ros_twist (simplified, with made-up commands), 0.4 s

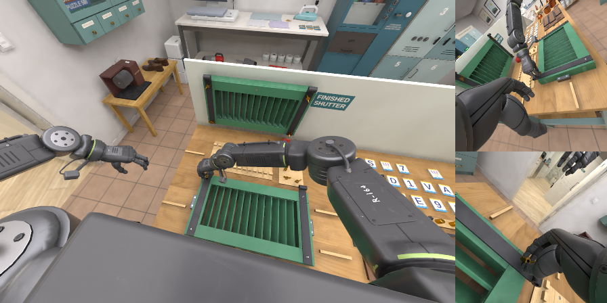R 393 175 71, 0 0 -100, -5 100 0, 7, tips 12 28 104, 20 47 105, 5 48 105, -8 36 47, -18 35 42. L 303 395 211, 0 0 -100, -51 86 0, 53, tips 13 -6 104, 20 -72 105, 6 -72 105, -8 -34 55, -18 -33 50. Base. Camera 123 19 688, 56 13 -82, 22 -98 0

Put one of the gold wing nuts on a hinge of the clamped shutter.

right_twist: {linear: {x: 0.002, y: 0.002, z: -0.010}, angular: {x: 0.00, y: 0.00, z: 0.00}}
right_gripper: {position: 0.000}
right_thumb: {thumb_x: 0.000, thumb_y: 0.000, thumb_z: 0.000}
right_index: {index_x: 0.000, index_y: 0.000, index_z: 0.000}
right_middle: {middle_x: 0.000, middle_y: 0.000, middle_z: 0.000}
right_ring: {ring_x: 0.000, ring_y: 0.000, ring_z: 0.000}
right_little: {little_x: 0.000, little_y: 0.000, little_z: 0.000}
left_twist: {linear: {x: 0.000, y: 0.000, z: 0.000}, angular: {x: 0.00, y: 0.00, z: 0.00}}
left_gripper: {position: 0.054}
left_thumb: {thumb_x: 0.000, thumb_y: 0.000, thumb_z: 0.000}
left_index: {index_x: 0.000, index_y: 0.000, index_z: 0.000}
left_middle: {middle_x: 0.000, middle_y: 0.000, middle_z: 0.000}
left_ring: {ring_x: 0.000, ring_y: 0.000, ring_z: 0.000}
left_little: {little_x: 0.000, little_y: 0.000, little_z: 0.000}
cmd_vel: {linear: {x: 0.000, y: 0.000}, angular: {z: 0.000}}
